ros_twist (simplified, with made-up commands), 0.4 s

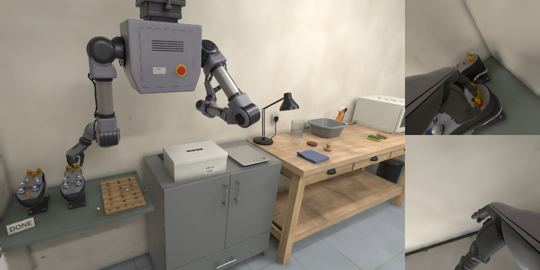R 237 -423 664, 2 -73 68, 82 40 41, 96, tips 15 -12 123, 26 105 124, 5 106 125, -16 106 122, -40 102 103. L 369 390 190, 1 -1 -100, 7 -100 1, 11, tips 15 -27 125, 22 -65 125, 5 -43 74, -11 -40 66, -27 -37 59. Base. Camera -971 302 813, 83 -43 -34, -45 -89 3

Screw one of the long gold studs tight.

right_twist: {linear: {x: 0.000, y: 0.000, z: 0.000}, angular: {x: 0.00, y: 0.00, z: 0.00}}
right_gripper: {position: 0.096}
right_thumb: {thumb_x: 0.000, thumb_y: 0.000, thumb_z: 0.000}
right_index: {index_x: 0.000, index_y: 0.000, index_z: 0.000}
right_middle: {middle_x: 0.000, middle_y: 0.000, middle_z: 0.000}
right_ring: {ring_x: 0.000, ring_y: 0.000, ring_z: 0.000}
right_little: {little_x: 0.000, little_y: 0.000, little_z: 0.000}
left_twist: {linear: {x: 0.002, y: -0.007, z: 0.000}, angular: {x: 0.00, y: -0.01, z: 2.00}}
left_gripper: {position: 0.011}
left_thumb: {thumb_x: 0.000, thumb_y: 0.000, thumb_z: 0.000}
left_index: {index_x: 0.000, index_y: 0.000, index_z: 0.000}
left_middle: {middle_x: 0.000, middle_y: 0.000, middle_z: 0.000}
left_ring: {ring_x: 0.000, ring_y: 0.000, ring_z: 0.000}
left_little: {little_x: 0.000, little_y: 0.000, little_z: 0.000}
cmd_vel: {linear: {x: 0.000, y: 0.000}, angular: {z: 0.000}}
